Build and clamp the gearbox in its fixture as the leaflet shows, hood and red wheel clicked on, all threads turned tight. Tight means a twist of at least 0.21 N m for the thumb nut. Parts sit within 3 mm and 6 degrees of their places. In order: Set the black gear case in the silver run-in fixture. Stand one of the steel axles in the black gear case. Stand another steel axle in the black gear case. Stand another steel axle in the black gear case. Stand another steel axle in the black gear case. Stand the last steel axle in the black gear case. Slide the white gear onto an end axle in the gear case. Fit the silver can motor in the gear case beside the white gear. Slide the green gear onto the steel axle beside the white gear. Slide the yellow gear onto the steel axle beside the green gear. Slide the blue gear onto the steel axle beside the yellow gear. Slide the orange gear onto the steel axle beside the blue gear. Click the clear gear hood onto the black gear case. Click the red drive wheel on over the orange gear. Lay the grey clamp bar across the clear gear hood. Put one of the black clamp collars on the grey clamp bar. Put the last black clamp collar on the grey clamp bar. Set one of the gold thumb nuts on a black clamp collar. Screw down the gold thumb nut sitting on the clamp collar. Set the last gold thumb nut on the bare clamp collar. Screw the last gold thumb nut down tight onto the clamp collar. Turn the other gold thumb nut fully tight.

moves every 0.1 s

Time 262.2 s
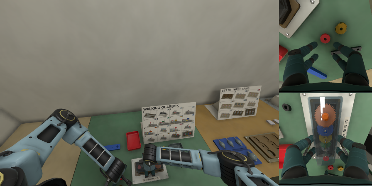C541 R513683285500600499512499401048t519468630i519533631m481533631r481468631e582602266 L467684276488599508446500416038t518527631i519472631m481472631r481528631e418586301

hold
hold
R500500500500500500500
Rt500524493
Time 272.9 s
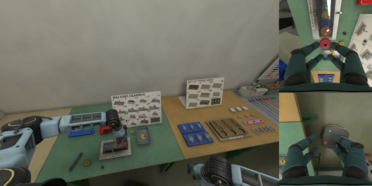C541 R572663266500600499512499401041t519471631i519528631m481528631r481471631e624571225 L473656318514599502486500599025t518520632i519478631m481487630r481513629e397582289

hold
hold
hold
hold
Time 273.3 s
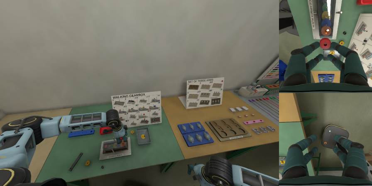C541 R572663266500600500512500401041t519471631i519528631m481528631r481471631e625571225 L473656318513599502486500599025t518520632i519478631m481487630r481513629e397582289

hold
hold
hold
hold
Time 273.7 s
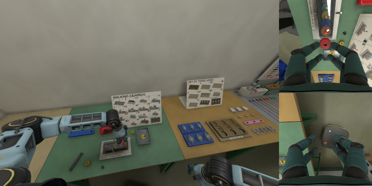C541 R572663266500600499512499401041t519471631i519528631m481528631r481471631e625571225 L473656318514599502486500599025t518520632i519478631m481487630r481513629e398582289

hold
hold
hold
L501506500
L503515500
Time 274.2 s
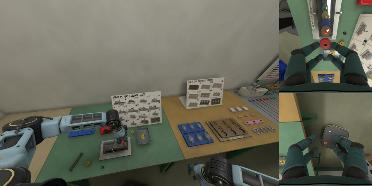C541 R573663266500600499512499401041t519471631i519528631m481528631r481471631e625571225 L474657318514599502486500599025t518520632i519478631m481487630r481513629e398582289

L507527500
L509536501
L509536501t500494498r500499500
L507529500t500493497i500509497m500501499
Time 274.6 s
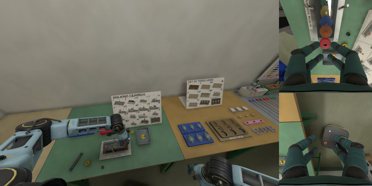C541 R572663266500600499512499401041t519471631i519528631m481528631r481471631e625571225 L476668319513599501486501599025t518520632i519478631m481487630r481513630e402587290

L504518500t500492497i500510497m500502499r500497499
Li500512497m500503499r500497499
Li500513496r500497499
Lm500502499
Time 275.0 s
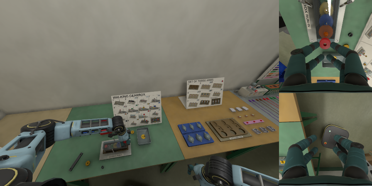C541 R572663266500600499512499401041t519471631i519528631m481528631r481471631e625571225 L477671319514599502486500599024t518519631i519478631m481490629r481510629e404589290

hold
Lt500495499i500509498m500498501r500502501
Lm500496501r500504501
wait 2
Lr500501500
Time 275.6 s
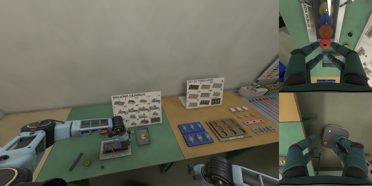C541 R572663266500600499512499401041t519471631i519528631m481528631r481471631e625571225 L477671319514599502486500599025t518520631i519478632m481486629r481513629e404589290

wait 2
L498500499
L497501499
L495501499
L493502499
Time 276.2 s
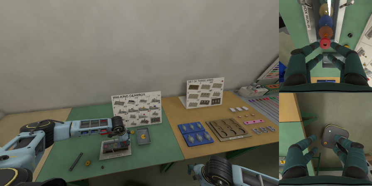C541 R572663266500600499512499401041t519471631i519528631m481528631r481471631e625571225 L476671319514599502486500599025t518520631i519478632m481486629r481513629e403589290

L492502499
L492502499
L493502499500500499500
L494502499
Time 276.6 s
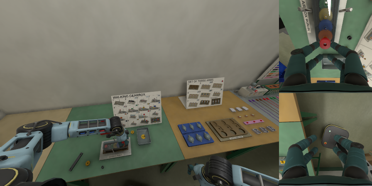C541 R572663266500600499512499401041t519471631i519528631m481528631r481471631e625571225 L474672319514599502486500599025t518520631i519478632m481486629r481513629e402589289

L496503499
L497504499
L499504499
L499504499
